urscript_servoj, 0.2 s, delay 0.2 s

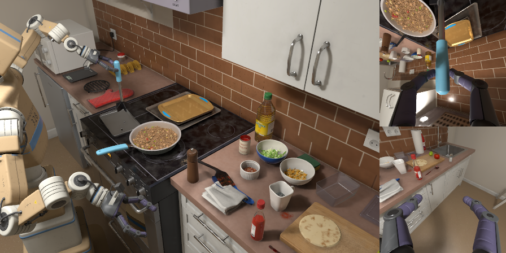R joints -11 48 56 111 -64 -49 171, 377 -693 1145, 72 -52 -47, -58 -81 1, 84, tips 0 -50 146, 0 50 147. L joints 130 44 -105 122 -58 -18 61, 509 192 1281, 78 -26 -57, 31 95 0, 22, tips 0 19 145, 0 -20 146. Torso joints 610. Base. Camera 241 -1374 1946, 32 77 -56, 91 -41 -3
servoj([-0.1881, 0.8337, 0.9706, 1.9419, -1.1200, -0.8548, 2.9881]) # right
rq_move(85) # right
set_thumb([0.000, -0.050, 0.146]) # right
set_index([0.000, 0.050, 0.147]) # right
servoj([2.2688, 0.7615, -1.8382, 2.1267, -1.0170, -0.3146, 1.0582]) # left
rq_move(210) # left
set_thumb([0.000, 0.019, 0.145]) # left
set_index([0.000, -0.020, 0.146]) # left
set_torso([0.610])
set_base([0.000, 0.000, 0.0000])

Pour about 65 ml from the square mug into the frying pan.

servoj([-0.1897, 0.8353, 1.1039, 1.8502, -1.1690, -0.8648, 2.9423]) # right
set_index([0.000, 0.051, 0.146]) # right
servoj([2.2552, 0.7661, -1.8420, 2.0948, -1.0065, -0.3130, 1.0260]) # left
rq_move(240) # left
set_thumb([0.000, -0.010, 0.129]) # left
set_index([0.000, 0.023, 0.118]) # left
set_base([0.000, 0.000, 0.0001])
